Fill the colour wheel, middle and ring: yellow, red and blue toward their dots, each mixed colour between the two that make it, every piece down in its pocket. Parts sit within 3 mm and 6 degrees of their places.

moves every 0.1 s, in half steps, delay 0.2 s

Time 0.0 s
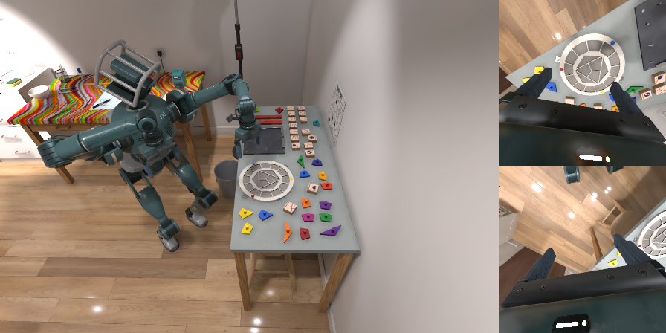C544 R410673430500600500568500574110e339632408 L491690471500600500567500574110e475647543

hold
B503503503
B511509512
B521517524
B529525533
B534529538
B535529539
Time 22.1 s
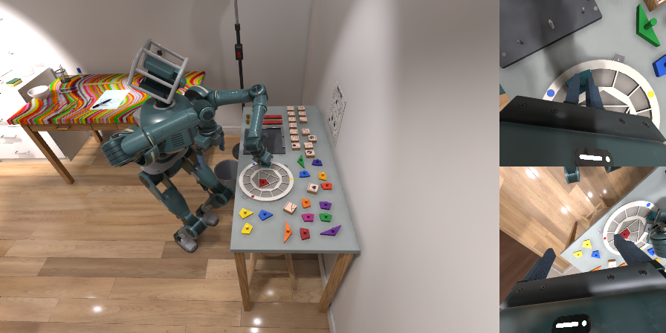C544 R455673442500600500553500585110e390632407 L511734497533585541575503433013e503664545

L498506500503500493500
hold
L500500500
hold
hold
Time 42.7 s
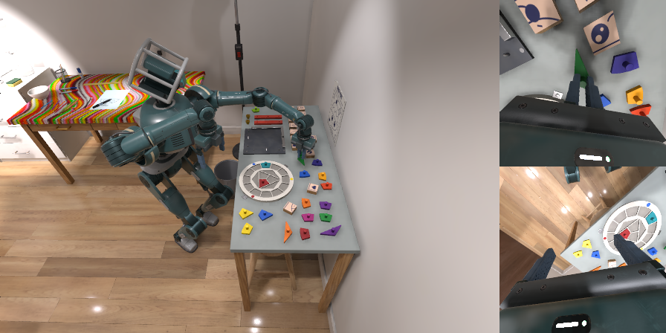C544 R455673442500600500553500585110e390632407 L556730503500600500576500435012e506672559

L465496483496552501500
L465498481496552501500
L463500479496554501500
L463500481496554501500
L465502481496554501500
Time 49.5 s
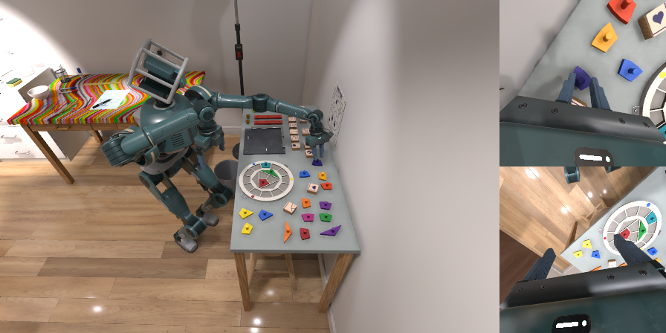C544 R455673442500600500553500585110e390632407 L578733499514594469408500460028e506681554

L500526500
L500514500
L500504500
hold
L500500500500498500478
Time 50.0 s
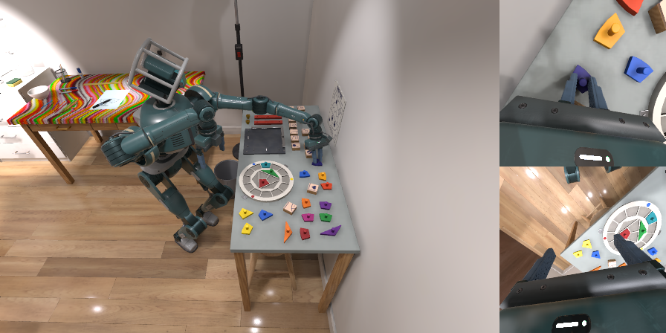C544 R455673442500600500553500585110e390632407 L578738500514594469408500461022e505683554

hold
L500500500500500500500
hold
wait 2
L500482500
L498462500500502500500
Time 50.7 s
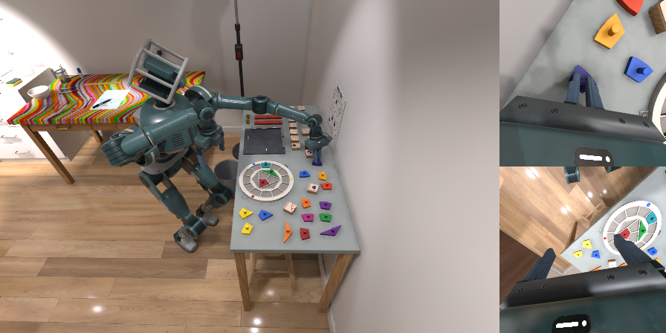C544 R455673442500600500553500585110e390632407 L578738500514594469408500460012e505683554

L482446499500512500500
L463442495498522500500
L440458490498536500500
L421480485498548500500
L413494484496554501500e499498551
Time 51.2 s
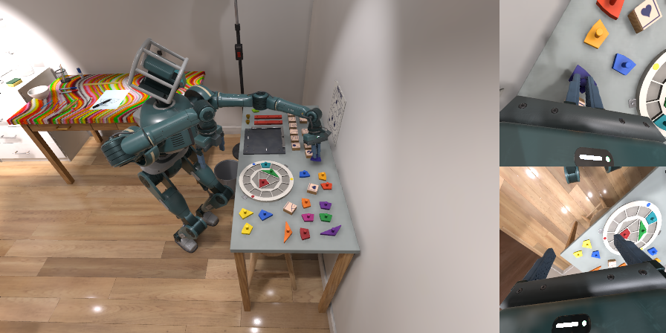C544 R455674442500600500553500585110e390632407 L574728499511594467405500468012e506679559

L411500484496556501500
L411500484496556499500
L411502484496556499500
L411502484496554499500
L411502484498554498500
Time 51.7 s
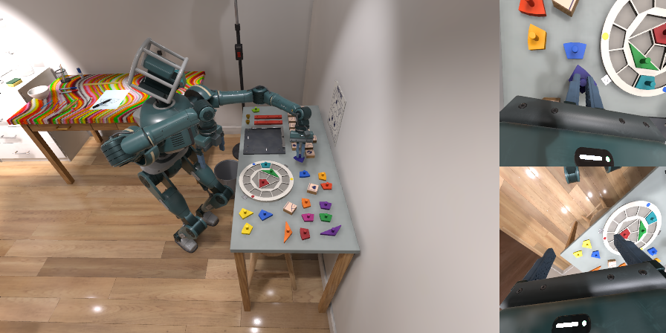C544 R455674442500600500553500585110e390632407 L548725495493593463403502523012e505679574

L411500484498556498500
L411500484496556499500
L413500484495554497500
L411500484497554496500
L411500484497554496500
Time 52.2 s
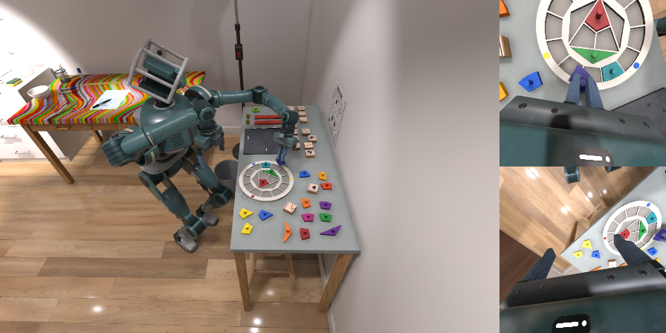C544 R455674442500600500553500585110e390632407 L523725490477592468428506569012e505681575

L411500484497554494500
L413500486497554494500
L415502486497554496500e504496469
L425514486497546496500
L440526490497536496500
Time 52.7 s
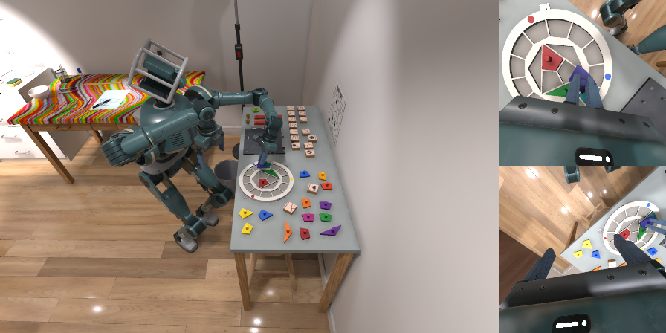C544 R455674442500600500553500585110e390632407 L499725486468593481473511596012e506682569

L467532495498520498500
L490530497
L500516500500500500500
hold
L502500500
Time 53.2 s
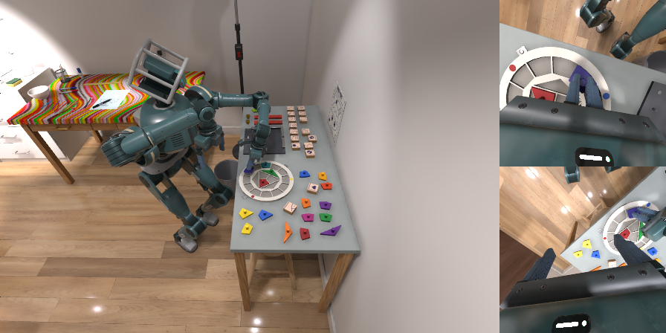C544 R455673442500600500553500585110e390632407 L488732484466593487496512599012e506685566

hold
hold
L500504500
L500508500
L500510500
L500508500
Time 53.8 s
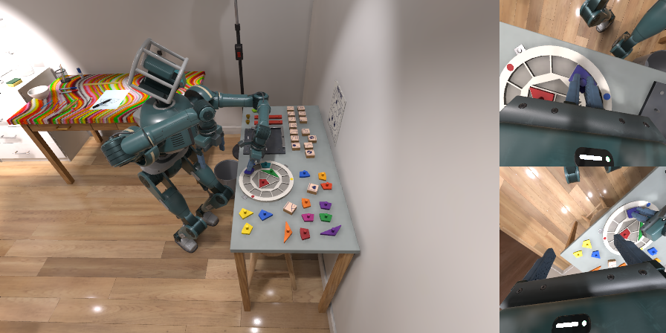C544 R455673442500600500553500585110e390632407 L488733484466593487495512599012e506685566

L500506502
L501504504502500500500
L500504502508500501500
L500506500514500500500
L500508498516500500500
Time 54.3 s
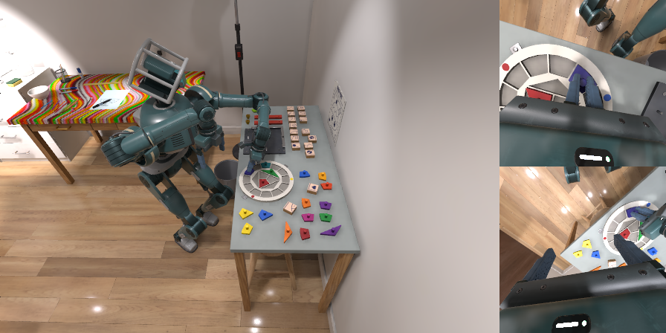C544 R455673442500600500553500585110e390632407 L488735485466593488495511599012e506686565

L499508496514500500500
L500506498
hold
hold
L500502500500500500516
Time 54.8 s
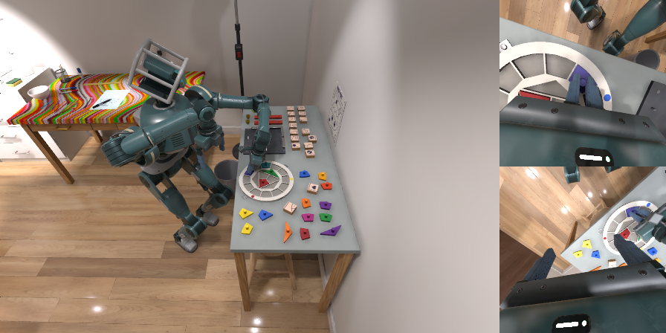C544 R455673442500600500553500585110e390632407 L488736484466594498496500600012e506685560

hold
hold
hold
L500488500
L500464500
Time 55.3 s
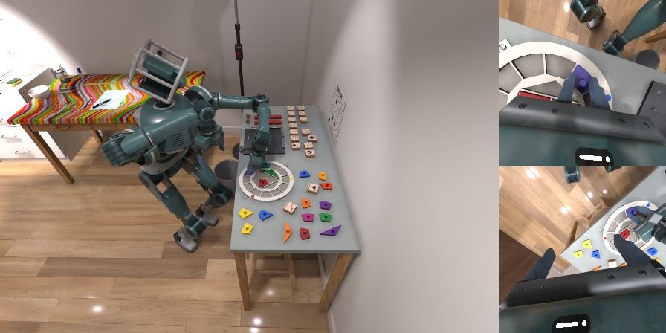C544 R455674442500600500553500585110e390632407 L488737484466594498496500600028e506685560

L501456510
L502468530500498498500
L506484556501494496500
L508494584501492494500
L509500602501492494500
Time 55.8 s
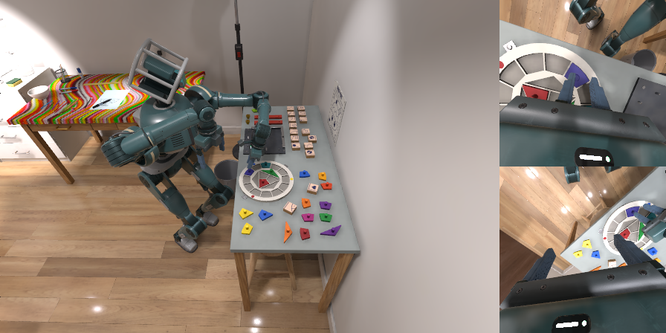C544 R455674442500600500553500585110e390632407 L488729489467594498494500600028e506682563

L507502608501490494500
L509500608501490494500e467488608
L509500606501490494500
L509500606503490493500
L509502608503492493500
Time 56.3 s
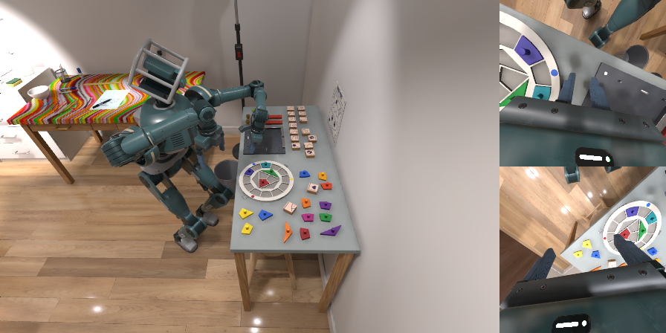C544 R455674442500600500553500585110e390632407 L491728520475597495484501599028e498680597

L509500606503492493500
L509500606503490493500
L509500608503490493500
L509500606503490493500
L509500604503490493500
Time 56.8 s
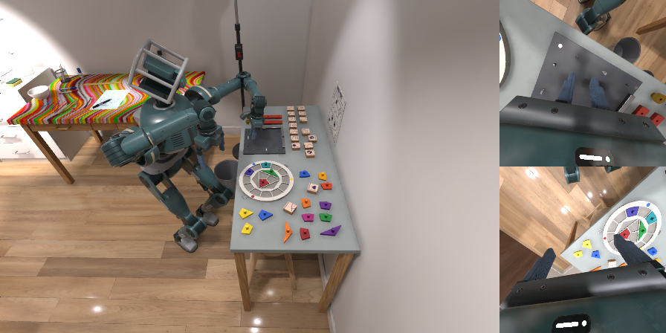C544 R455674442500600500553500585110e390632407 L493728547481598495476500597028e483679618

L509500608503492493500
L509502608503492493500
L509502608503490493500e410498535
L507500608503490493500e413502527
L509500606503490493500e420500520
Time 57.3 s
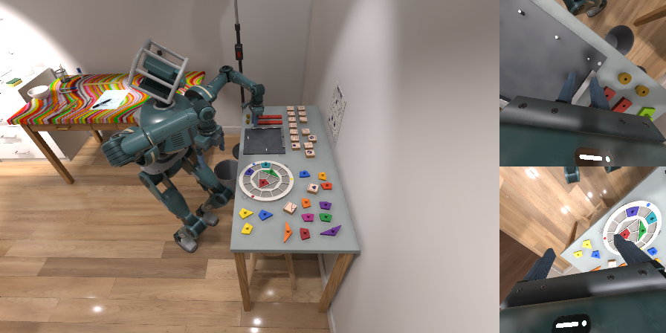C544 R455673442500600500553500585110e390632407 L496729580488599496466500594028e451676637

L509500606503490493500e431500512
L511500607505490493500
L509500606505490493500
L509500608503490493500
L509502602503490493500e464504501
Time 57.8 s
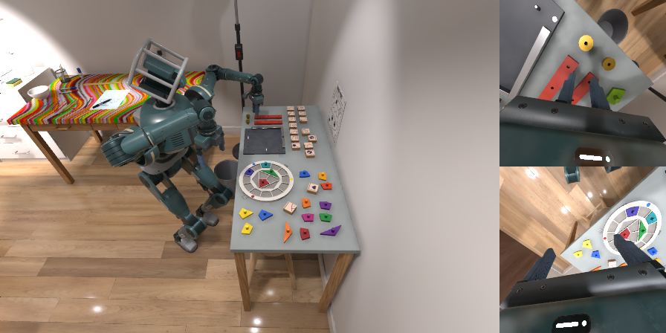C544 R455673442500600500553500585110e390632407 L498728610495600498457500590028e432676640

L509506594505492493500e472504500
L506512572503494495500e484504500
L504520540502496498500
L502520516502498498500
L501510504
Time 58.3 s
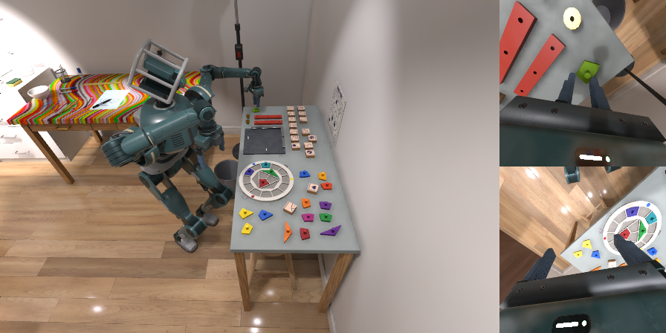C544 R455673442500600500553500585110e390632407 L500731632500600499451500587028e426677640

L500502500
hold
hold
L496508499
L492516499500500500497
L494522501
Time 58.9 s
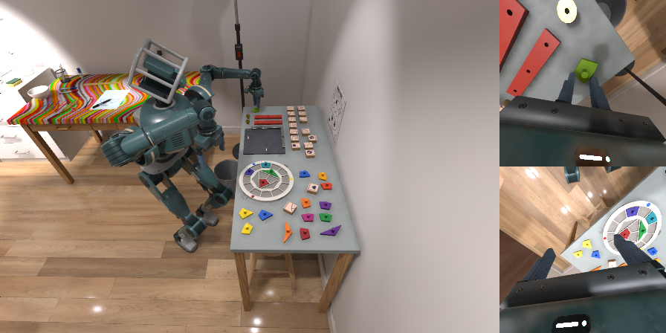C544 R455674442500600500553500585110e390632407 L500733632500600500451500587028e426677640

L496524501500500500496
L498518500
L500512500
L500506500
hold
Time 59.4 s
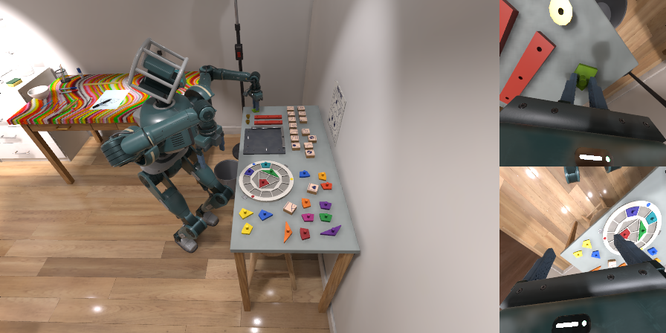C544 R455673442500600500553500585110e390632407 L499738632500600500451500587023e425677640

hold
L500500500500500500478
hold
hold
hold
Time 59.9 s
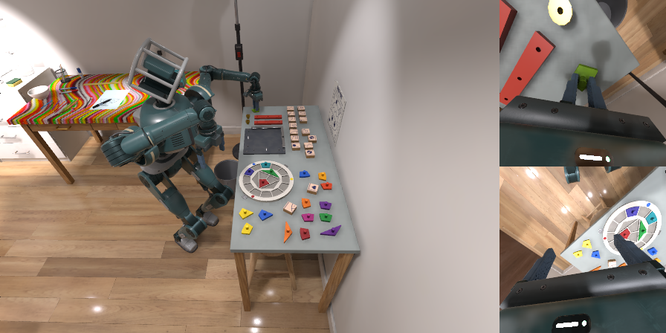C544 R455673442500600500553500585110e390632407 L499739632500600500451500587013e425677640

hold
hold
L500482498
L501462496e502502500
L503448479500504500500
L508444458500510500500
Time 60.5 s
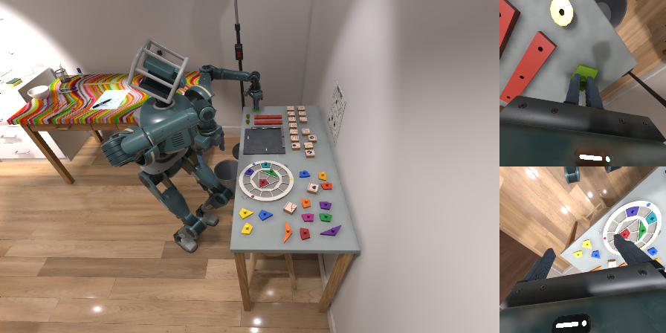C544 R455674442500600500553500585110e390632407 L499735632500600500451500587012e425677640

L514462431498518500500
L519484410496522501500
L522496402498524500500e554506498
L524498398498526500500
L522500398496526501500
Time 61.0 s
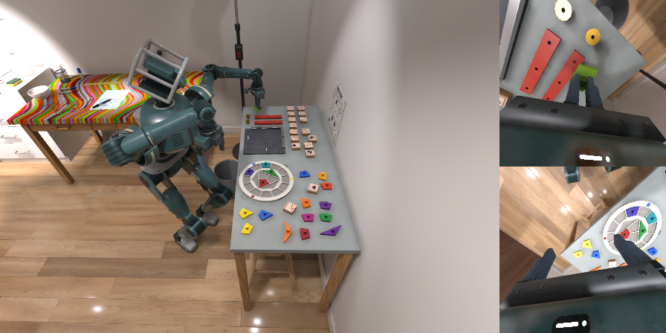C544 R455674442500600500553500585110e390632407 L503726612500600499466501594012e434676640

L521500396496524501500
L521500396498524498500
L522500400498524498500
L522500400496526499500
L522500400496526499500
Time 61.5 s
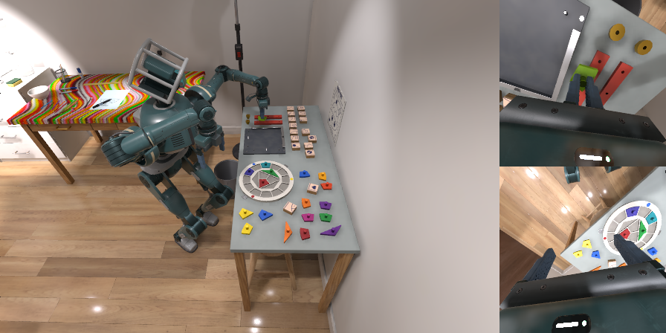C544 R455673442500600500553500585110e390632407 L509726583500600497490503599012e455676636

L523500396496524499500
L524500398498524498500
L522500400498524498500
L522500398496524499500e578504436
L522500398496524499500e571500433
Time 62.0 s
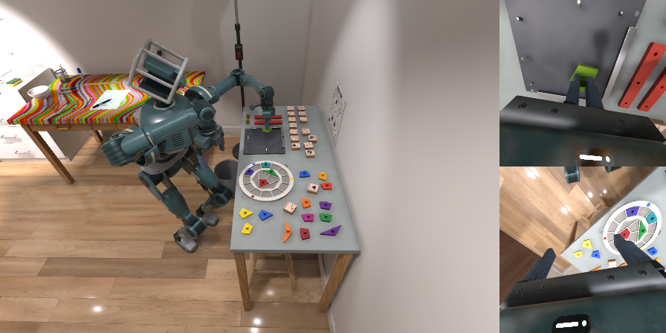C544 R455673442500600500553500585110e390632407 L515726558500600495512505599012e474678626

L522500398497526496500e568500426
L522500398497526496500e562500422
L522498398496524499500
L522498398496524499500
L522500400497526496500
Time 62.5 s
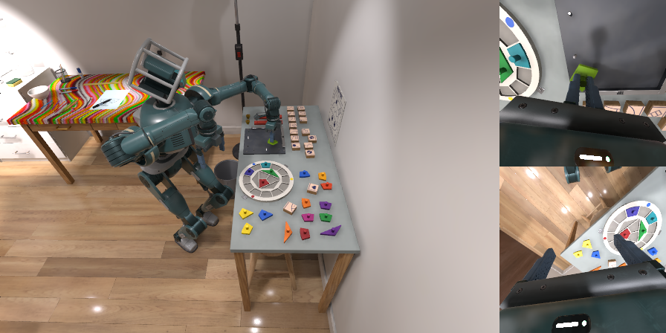C544 R455674442500600500553500585110e390632407 L522726526499600492537508592012e496679600

L522500400497524496500
L522500398495524497500
L521500396495526497500
L522502400497524496500
L520514414497520496500
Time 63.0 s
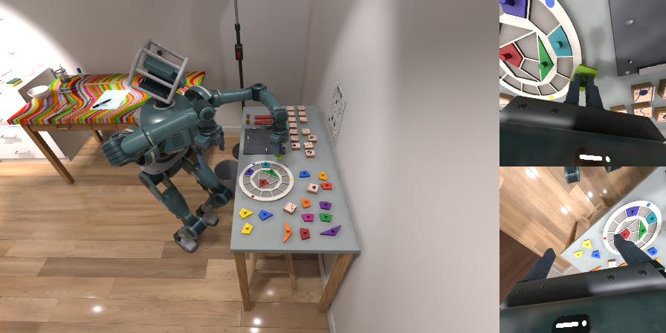C544 R455673442500600500553500585110e390632407 L528726498499599489559510580012e505679574

L515526435497516496500
L509530464
L505528489
L500518500
hold
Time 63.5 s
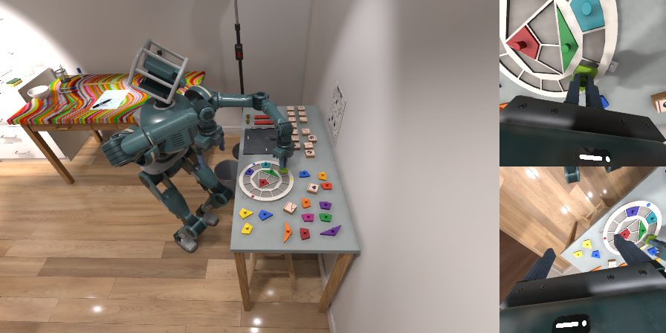C544 R455674442500600500553500585110e390632407 L531732483499599488568509573012e506681559

hold
L500498502500502500500
hold
hold
L500504500
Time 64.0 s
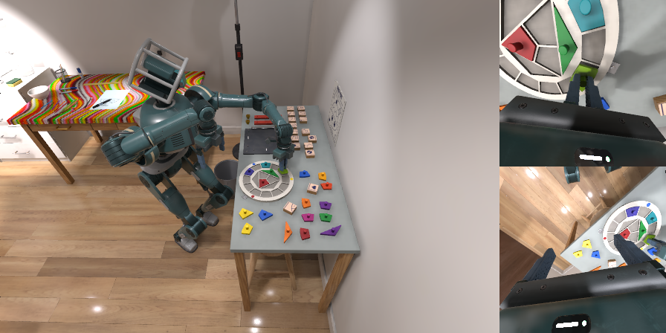C544 R455673442500600500553500585110e390632407 L531733483499599488569509572012e506682560

L500508500
L500512500
L500510502
L501506504
L501502504
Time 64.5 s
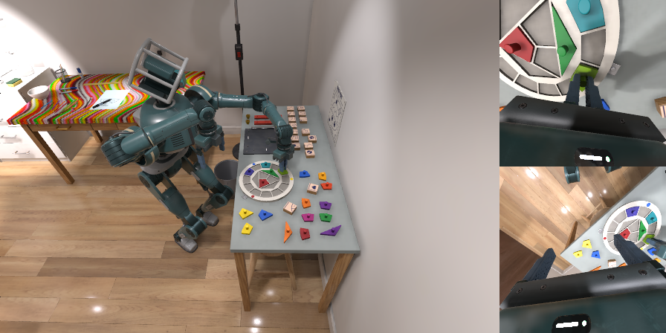C544 R455674442500600500553500585110e390632407 L531735483499599488569509572012e506683560

L500504502508500501500
L500508500516500500500
L502510498516500498500
L502508498512500498500
L500504498508500499500
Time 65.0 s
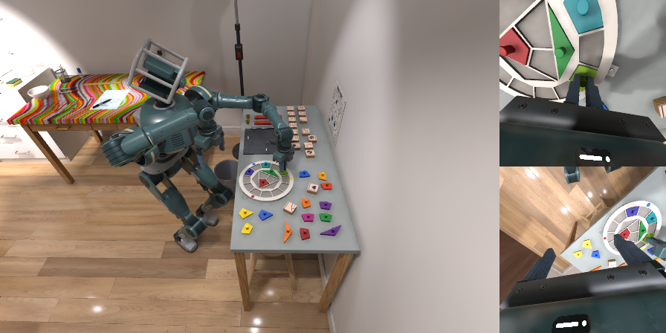C544 R455674442500600500553500585110e390632407 L531737483500600496569504572012e506683557

hold
L500504500
hold
L500504500500500500516
hold
hold
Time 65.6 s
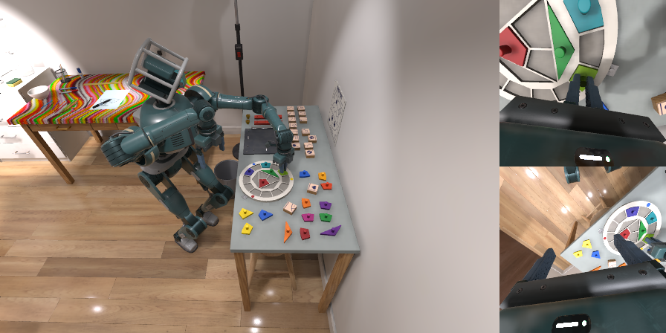C544 R455673442500600500553500585110e390632407 L531737483500600500569500573013e505682553

hold
L500498500
L500488500
L500472498
L498454498
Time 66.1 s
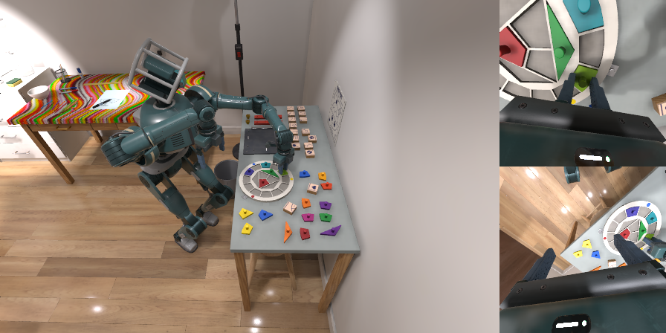C544 R455674442500600500553500585110e390632407 L531737483500600500569499573028e505682553

L500442500
L500436502
L500436500
L500450500
L500466500
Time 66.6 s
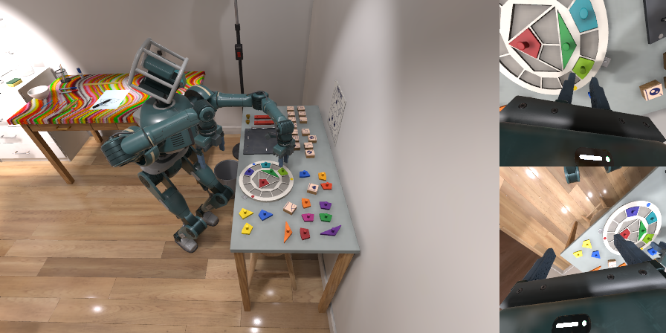C544 R455673442500600500553500585110e390632407 L531721483500600500569500573028e505675553

L500484500
hold
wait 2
B501498500
B502496500
B504493500
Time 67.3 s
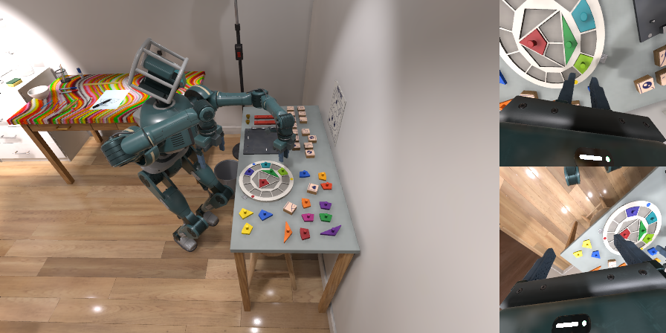C544 R455673442500600500553500585110e390632407 L531716483500600500569500573028e505673552

B506490500
B508487500
B509484500
B510481500
B512479500
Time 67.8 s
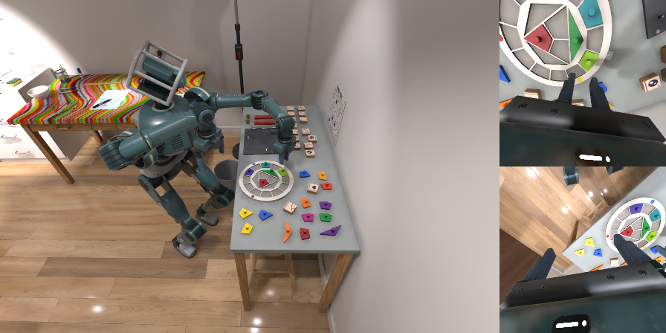C544 R455673436500600500553500585110e389632400 L531717477500600500569500573028e505673545

B513477500
B515474500
B516472501
B517470501
B518468500
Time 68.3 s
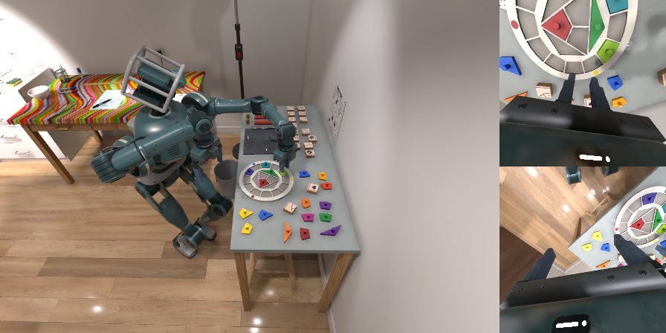C544 R454673421500600500553500585110e389632385 L530716462500600500569500573028e504673529

B519467500
B519466500
B520464500
B521463500
B521462500
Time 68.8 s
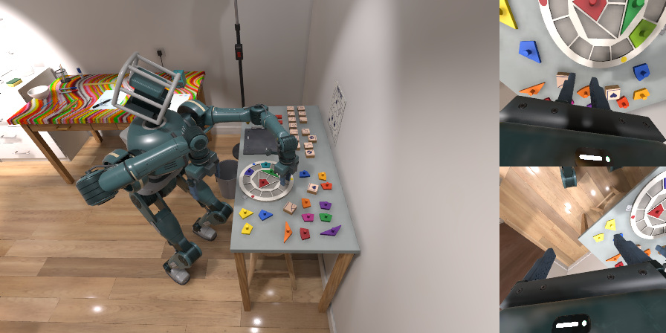C544 R454673400500600500553500585110e388632363 L529717441500600500569500573028e503673508

B521462500
B522461501
B522462501
B522462500
B521462500
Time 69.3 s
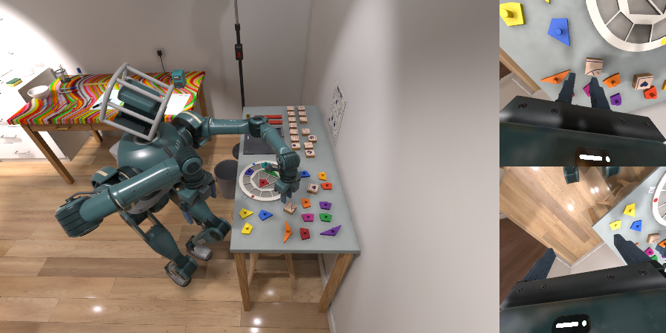C544 R453673375500600500553500585110e387632338 L528716417500600500569500573028e502673483

B521462500
B521463500
B521464500
B519466500
B518467500
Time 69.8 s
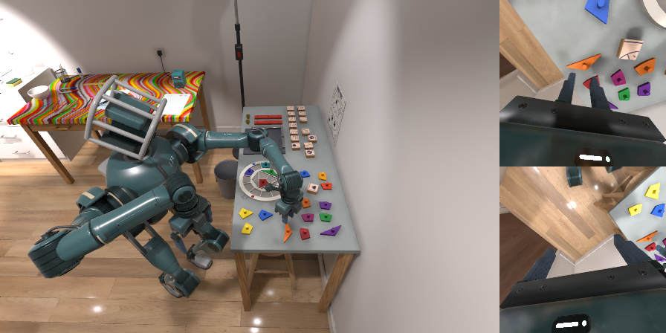C544 R452673354500600500553500585110e386632319 L527716395500600500569500573028e501673464

B518469500
B517471501
B516472501
B514474500
B513477500
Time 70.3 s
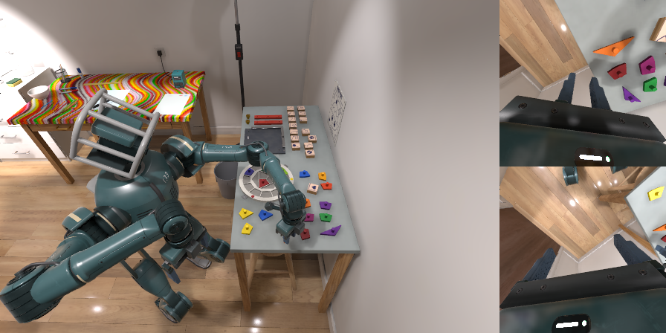C544 R451674331500600500553500585110e385632295 L527717373500600500568500573028e500673440

B512480500
B510482500
B508485500
B507488500
B506491500
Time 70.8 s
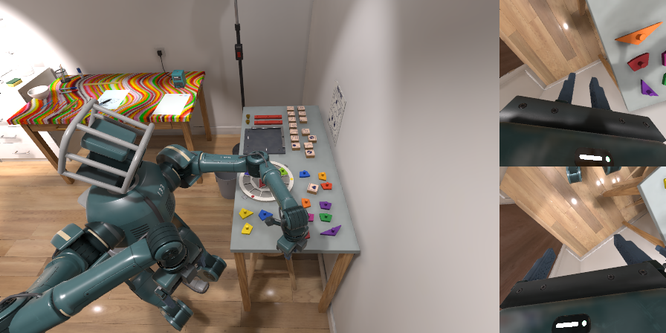C544 R450674318500600500553500585110e385632282 L526717359500600500568500573028e499673427

B504493500
B502496500
hold
hold
hold
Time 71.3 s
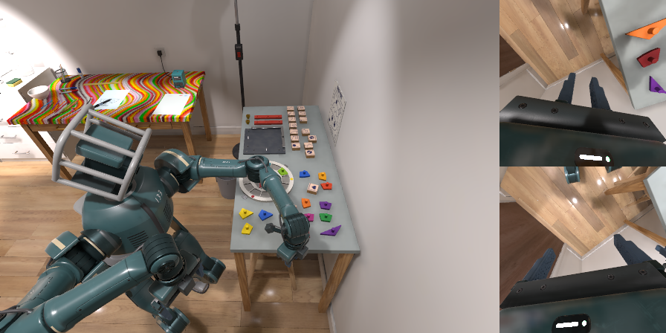C544 R450674313500600500553500585110e384632278 L526716355500600500568500573028e499673424

hold
L509502521500496500500
L522506543500494500500
L531518562500490500500
L534528570500488500500
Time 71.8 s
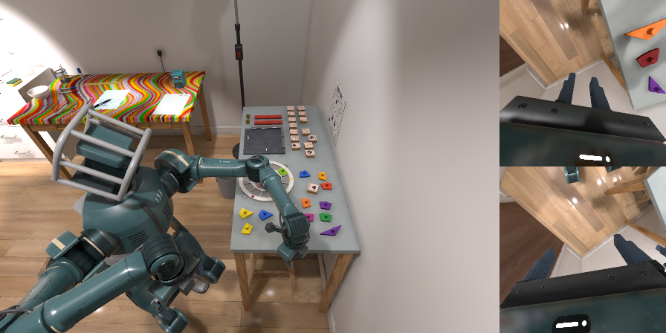C544 R450674313500600500553500585110e384632279 L527717358500600500567500574028e500673428

L537536574500488500500
L537538572500490500500
L537536574500490500500
L537532576500488500500
L537522576500488500500
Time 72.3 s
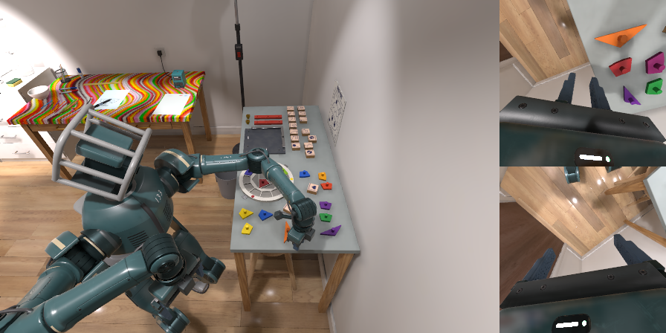C544 R450673313500600500553500585110e384632279 L537725377500600500559500581028e500678444

L534514568500490500500
L525516547500492500500
L514520524
L505512509
hold
